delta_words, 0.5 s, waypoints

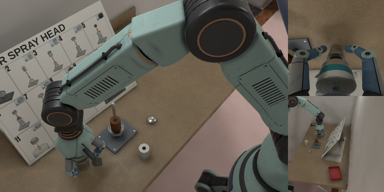R -169 749 367, 0 100 0, -97 0 -25, 56, tips 0 -35 146, 31 18 146, -32 18 146. Base. Camera 790, 0 79 61, 100 0 0

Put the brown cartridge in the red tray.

R up 21 open 10t500494501i505503501m497502501 B500500500
